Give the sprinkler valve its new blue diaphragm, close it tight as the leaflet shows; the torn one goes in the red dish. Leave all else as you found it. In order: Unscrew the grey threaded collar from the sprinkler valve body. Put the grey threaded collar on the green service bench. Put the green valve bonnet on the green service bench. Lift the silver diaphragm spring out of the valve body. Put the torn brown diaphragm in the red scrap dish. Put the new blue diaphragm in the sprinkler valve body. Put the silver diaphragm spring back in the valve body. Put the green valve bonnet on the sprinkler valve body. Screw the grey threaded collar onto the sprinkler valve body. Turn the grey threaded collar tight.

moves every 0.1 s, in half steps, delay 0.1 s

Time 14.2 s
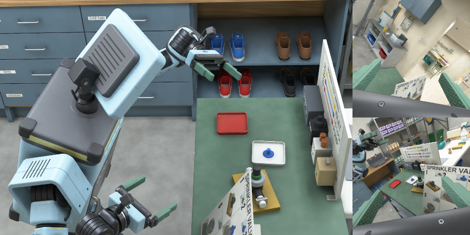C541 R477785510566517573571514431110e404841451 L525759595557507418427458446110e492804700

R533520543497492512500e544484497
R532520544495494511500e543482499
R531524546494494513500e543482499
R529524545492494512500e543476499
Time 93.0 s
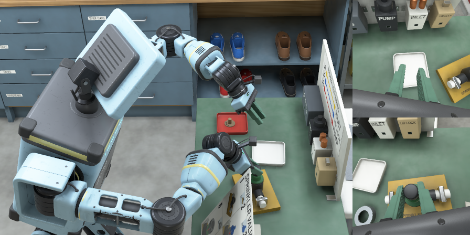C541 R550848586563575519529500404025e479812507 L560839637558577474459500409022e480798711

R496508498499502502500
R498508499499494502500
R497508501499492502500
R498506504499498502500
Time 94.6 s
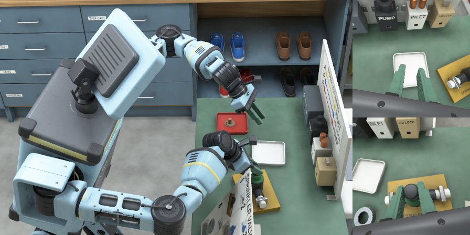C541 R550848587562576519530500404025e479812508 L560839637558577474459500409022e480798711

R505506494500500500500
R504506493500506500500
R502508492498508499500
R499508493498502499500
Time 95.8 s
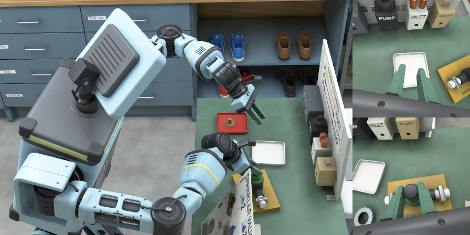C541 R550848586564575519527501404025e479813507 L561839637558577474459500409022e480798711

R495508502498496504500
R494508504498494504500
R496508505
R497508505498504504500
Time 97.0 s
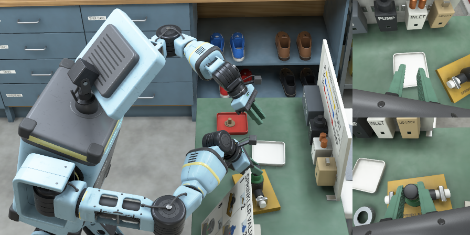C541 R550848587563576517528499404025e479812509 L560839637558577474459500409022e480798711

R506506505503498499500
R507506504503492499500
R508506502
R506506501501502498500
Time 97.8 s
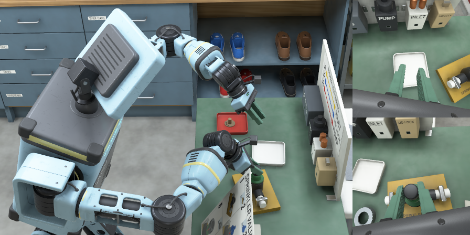C541 R550848586562576518528500404025e479812508 L560839637558577474459500409022e480798711

R507506495
R505506494
R504506491498506499500
R503506490498510499500
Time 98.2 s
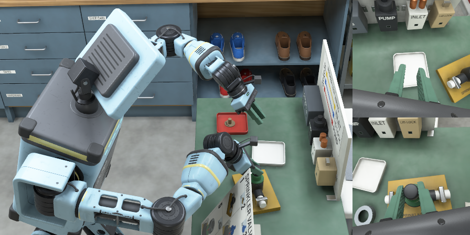C541 R550848586562576520530501404025e479813507 L560839637558577474459500409022e480798711

R502508492498504499500
R501508494498496499500
R499508493497494501500
R500508496497498501500
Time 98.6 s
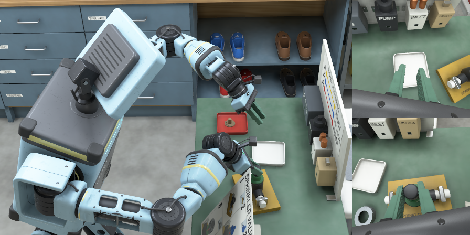C541 R550848586563575521531501405025e479813506 L560839637558577474459500409022e480798711

R500508496497506501500
R500508496497508501500
hold
hold
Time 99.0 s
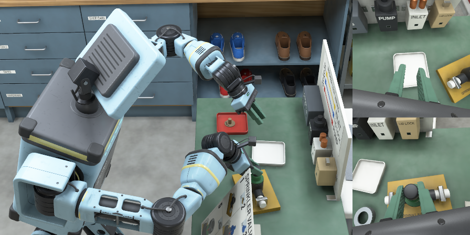C541 R550848586563575519528500404025e479813507 L560839637558577474459500409022e480798711

L496504498490484506540
R500508496498502504517 L493508496481468515540
L490512493472452522540
R497504496499500502500 L487514491464438527540
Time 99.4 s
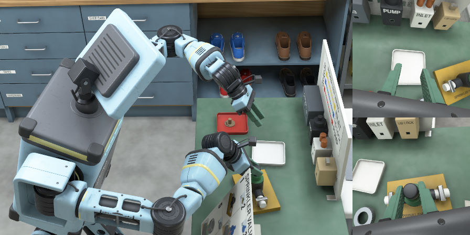C541 R550849586563576518527500404041e479813507 L559841636556579476481484403051e481799710

R487480498500498500500 L483514489462430528527
R474460494500498500500 L482516491462428528500
R463448489500498500500 L482516491462428528500e512500490
R454448484500498500500 L482516491462428528500e512498488
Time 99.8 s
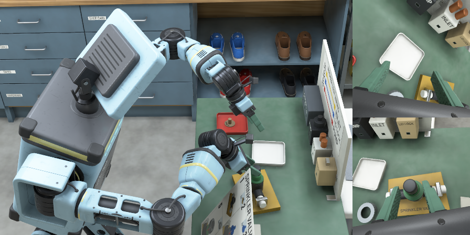C541 R545841584563576519529500404042e478810503 L555844634550584480537459417078e484800708

R439456475500494500500 L483516489464426527500
R425464461499488502500 L484516492464426527500
R418470449499486502500 L482516491467424526500
R421470443499486502500 L483516489470424525500
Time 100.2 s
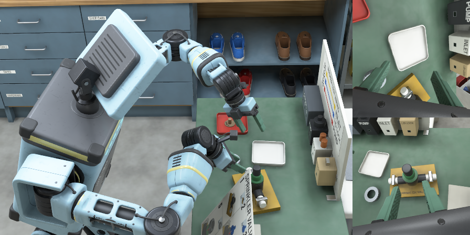C541 R530833576561576523536500407042e474807490 L552848632542589483581455463078e486801706

R429468436499486502500e457482419 L483516489471424523500
R438462427499486502500 L484516492472422524500
R453458419499484502500 L484514492475420523500
R465460412498484504500 L482518491476420522500e511502487
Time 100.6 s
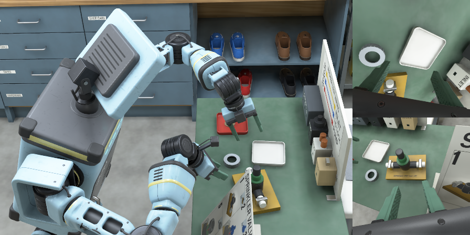C541 R516825560558576529546500411042e464803472 L548851630534593487592470525078e489803703

R480458410498486504500 L482516491478420523500
R489458414499486502500 L483514489479420521500
R494468430501488503500 L482518491481418520500
R499478453501492503500 L484516492484416519500
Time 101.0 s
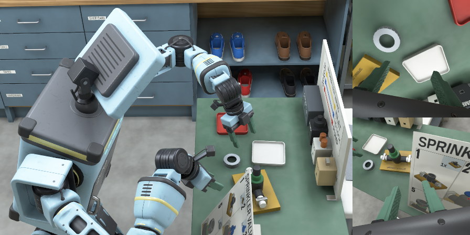C541 R513816542553577535555500416042e450801458 L544854628526596490563491577078e491804700

R501490476 L484514492484416519500e512504486
R502496492 L484516492487418518500e511502487
L482514491488416516500e512506486
L482514491490416515500e512510486
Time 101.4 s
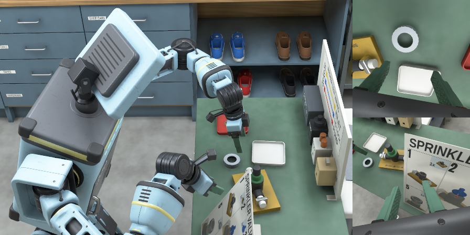C541 R513815539552578536556501417042e448801457 L540858626518598494504505600078e494806697

L484514492493416514500e512508484
L482516491496414513500e511508483
L482514491496414513500e510510485
L483514489497416512500e509510487
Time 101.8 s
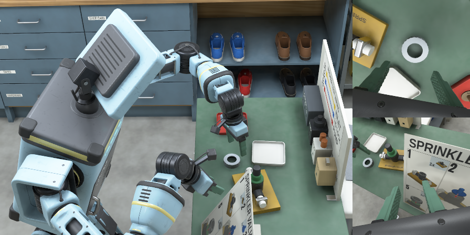C541 R513814539552578536556501417042e448800457 L537861624510600498443507582078e496807693

L482516491498416513500e509512487
L485512490499420511500e506508487
L486512493500436509500
L491508496499456506500
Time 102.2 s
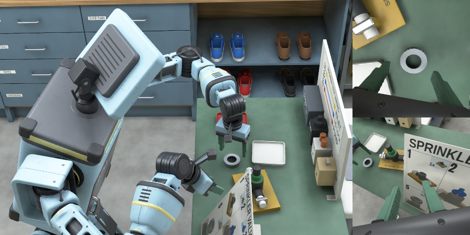C541 R513814539552578535556501417042e448800457 L533864623501600501407501537078e498810691

L496504498498476504500
hold
L500500500
hold
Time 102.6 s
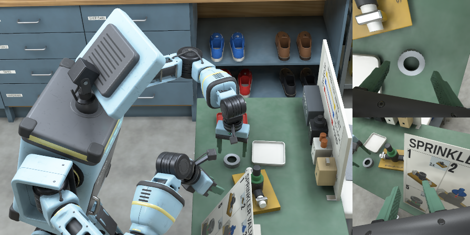C541 R513815539552578535556501417042e448801457 L533864622500600500404500527078e498810691

L500504500
L500516500
L500530500
L500536500
L500536500
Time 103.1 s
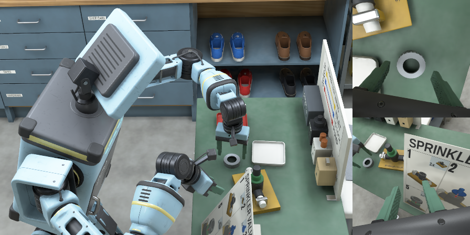C541 R513815539552578535556501417042e448801457 L533869622500600500404500527078e497813690

L498534499
L498528499
L500516500
hold
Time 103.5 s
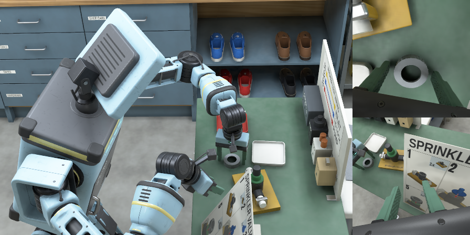C541 R513815539552578535556501417042e448801457 L532875622500600500404500527078e497815690

hold
L500500500500500500460
L500500500500500500460
L500500500500500500460
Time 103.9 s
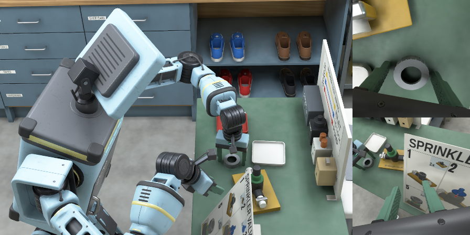C541 R513814539552578535556501417042e448801457 L533875622500600500404500527064e497815690

L500500500500500500460
L500500500500500500490
L500500500500500500490
L500500500500500500490
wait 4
L500476500
L501450498
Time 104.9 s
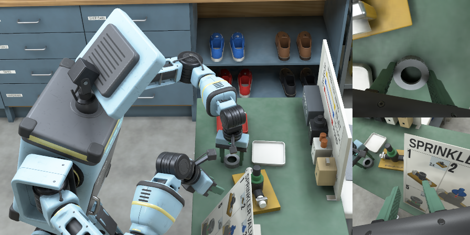C541 R513815539552578535556501417042e448801457 L532875622499600500404499527058e497815690

L505430489500494500500e511466492
L510422476500490500500
L517416461500486500500
L523416449502482501500
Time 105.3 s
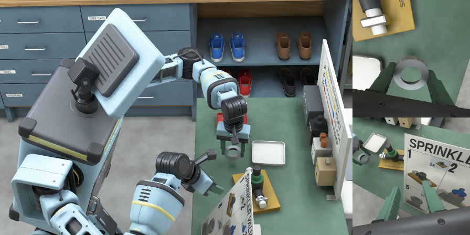C541 R513814539552578535556501417042e448800457 L534859619500600500403500522058e500808686

L527418440502480501500
L528424434500482500500
L533438425500480500500
L537456416501480498500e527468409
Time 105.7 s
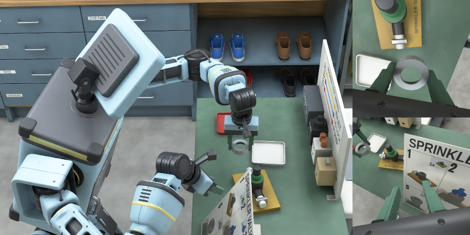C541 R513815539552578535556501417042e448800457 L540842605499600500400499508058e508801670

L540480410501480498500e521476403
L541498413499482497500e515488407
L530510434498488499500
L519520462500492500500
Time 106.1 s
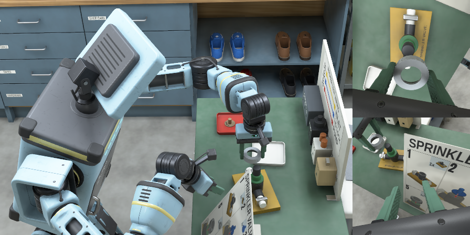C541 R513815539552578535556501417042e449801457 L549838586500600500400500494058e511798650

L510514485
hold
hold
hold
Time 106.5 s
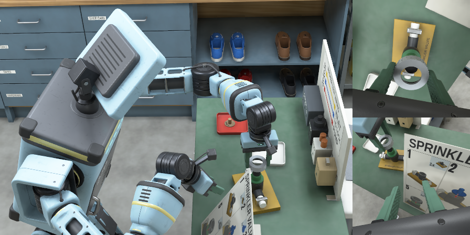C541 R513814539552578535556501417042e449801457 L550840583500600500400500491058e511798648

L498514499
L497528501498500499500
L499538502
L500540500
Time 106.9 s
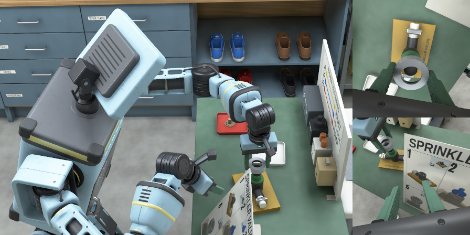C541 R513815539552578535556501417042e448801457 L550844583500600500400500491058e511801649

L500538500
L500532500
L500518500
hold
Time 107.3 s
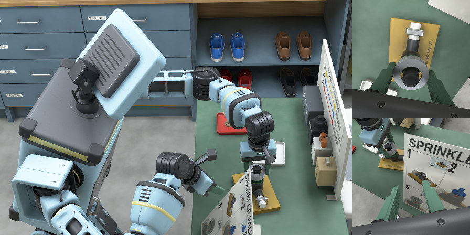C541 R513815539552578535556501417042e448801457 L550852583500600500400500491058e511805649

hold
hold
L502504501
L502508501
L500510500
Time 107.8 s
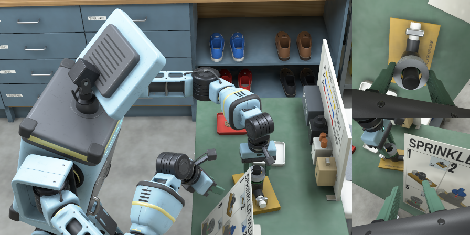C541 R513814539552578535556501417042e448801457 L550852583500600500400500491058e511805649

L500510500
L500510500
L500510500
L500508500
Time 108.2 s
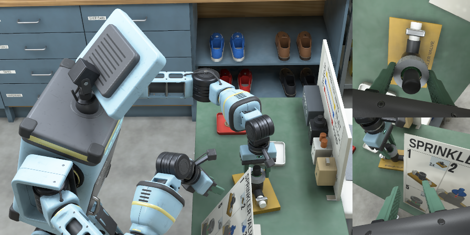C541 R513815539552578535556501417042e448801457 L550855583500600500400500491058e511806649

L500508500
L500510500
L500510500
L500500500
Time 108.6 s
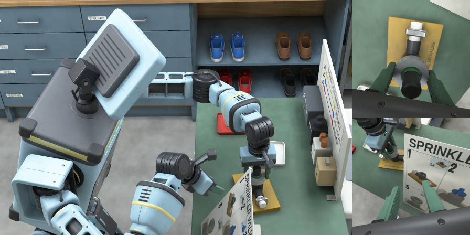C541 R513814539552578535556501417042e448801457 L550856583500600500400500491058e511807649

hold
hold
hold
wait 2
L500500500500546500500
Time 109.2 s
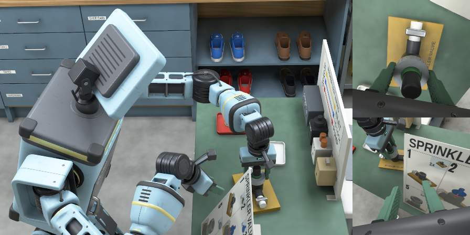C541 R513815539552578535556501417042e448801457 L550856583500600500400500491058e511807649

L500500500500592500500
L500500500500608500500
L500500500500610500500e500492500
L500500500499610502500
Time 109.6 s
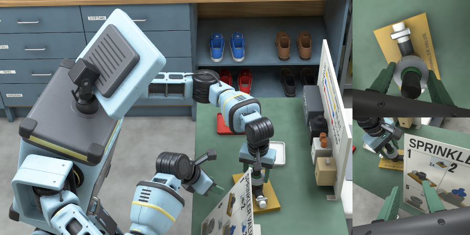C541 R513814539552578535556501417042e448801457 L550856583500600500415500553058e511807649

L501500498499610502500
L501500498499610502500
L501502498499610502500e500492500
L501502498499608502500
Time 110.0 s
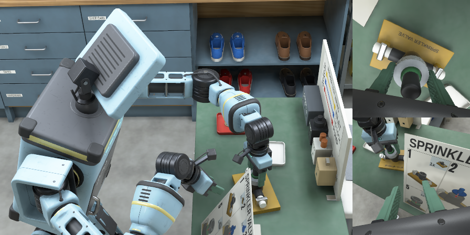C541 R513815539552578535556501417042e448801457 L550857584500600500483500598058e511806649

L501502498499608502500
L501502498499610502500
L501502498497612501500e502496501
L501502498497610501500
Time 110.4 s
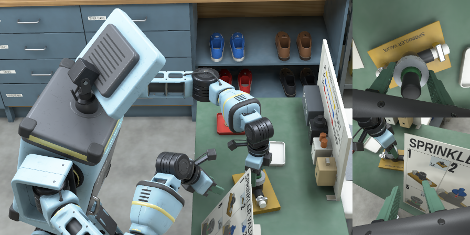C541 R513815539552578535556501417042e448801457 L550857584500600501561499579058e511805649

L501502498499608502500
L502502496499610502500
L502502496498610504500e500496500
L499502497498610504500
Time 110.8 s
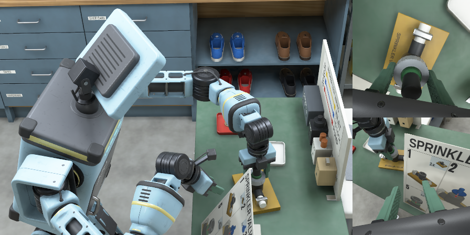C541 R513814539552578535556501417042e449801457 L550857584501600501600499509058e511805650

L499502497498610504500
L499502497498610504500e499496497
L499502497501610503500
L499502497501610503500
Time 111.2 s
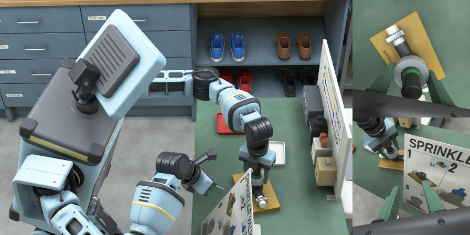C541 R513814539552578535556501417042e448800457 L550857584501600500574499432058e511804650

L499502497501610503500
L499502497501610503500e501496494
L499502497502610501500
L499502497502610501500
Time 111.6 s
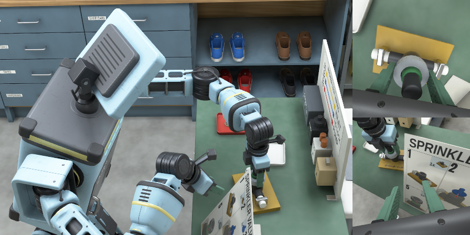C541 R513815539552578535556501417042e448801457 L550857584500600499499499400058e511804650

L499502497502604501500
L498502499502584501500
L498502499500558500512e501494498
L498502499500530500500
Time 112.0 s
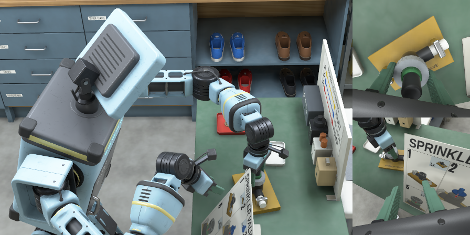C541 R513814539552578535556501417042e448801457 L550857584500600500436500423058e511804650

L500502500
L502500501502502501500
L502500501502492501500
L500500500501454498500
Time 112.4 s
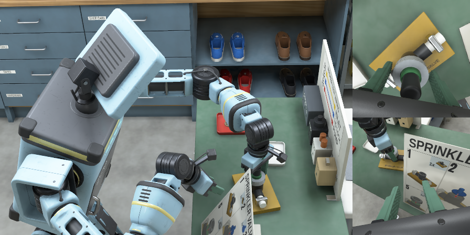C541 R513815539552578535556501417042e448801457 L550857583500600500430500429070e511803649

L500500500501412498500
L500500500500394500500e502500501
L500500500500392500500
L500500500500390500500
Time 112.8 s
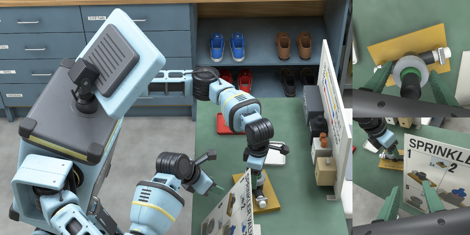C541 R513815539552578535556501417042e449801457 L550858583500600500486500401070e511804650

L500498500501390498500e500498500
L500500500502390501500
L500498500500390500500
L500502500500390500500
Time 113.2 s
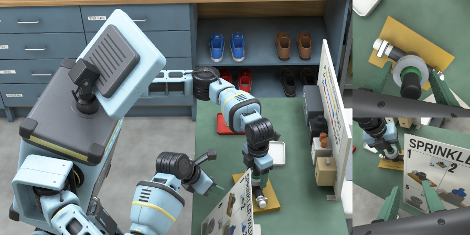C541 R513814539552578535556501417042e449801457 L550857583500600500564500423070e511805650

L500500500501392498500e500498500
L500500500503392499500
L500500500500390500500
L500502500500390500500e500502500
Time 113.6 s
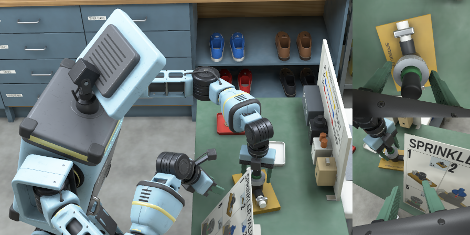C541 R513814539552578535556501417042e449801457 L550857583500600500600500495070e511805649

L499500502500390500500
L500498500500390500500
L500500500500390500500e501502498
L500500500502390501500
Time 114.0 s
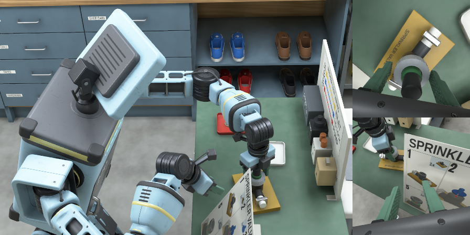C541 R513815539552578535556501417042e449801457 L550857583500600500571500571070e511806650

L500500500500390500500
L500502500500390500500e500502500
L500500500500390500500
L500498500501390498500
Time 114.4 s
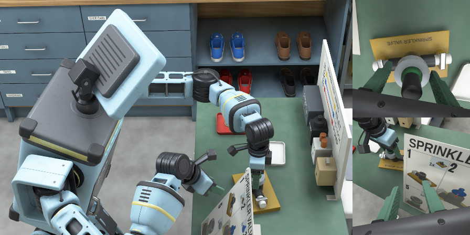C541 R513814539552578535556501417042e448801457 L550857583500600500495500600070e511806649

L498500499500392500500
L500500500500392500500e500500500
L500500500502390501500
L500500500503390499500
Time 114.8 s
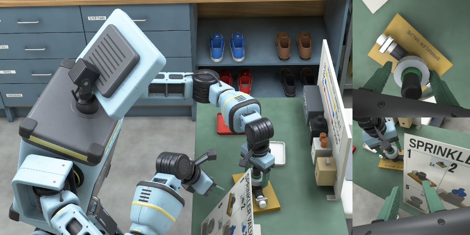C541 R513814539552578535556501417042e448801457 L550857583500600500423500564070e511807649

L500500500501394498500e500502500
L500500500500416500500
L500500500500442500500
L500502500500470500500
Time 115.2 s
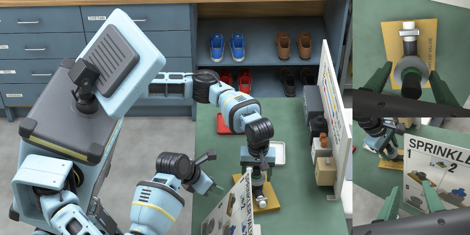C541 R513814539552578535556501417042e448801457 L550857583500600500400500499070e511808649

hold
hold
L500500500500500500460
L500500500500500500460
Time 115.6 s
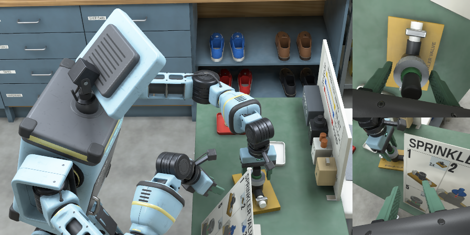C541 R513815539552578535556501417042e448801457 L550857583500600500400500491068e511808649

L500500500500500500460
L500500500500500500490
L500500500500500500490
L500500500500502500490
hold
L500500500500500500500
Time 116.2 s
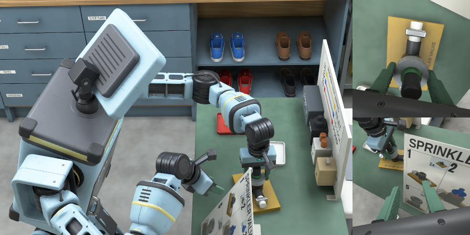C541 R513815539552578535556501417042e448801457 L550857583500600500400500492058e511808649

hold
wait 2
L500500500500546500500
L500500500500592500500
L500500500500608500500e501492503
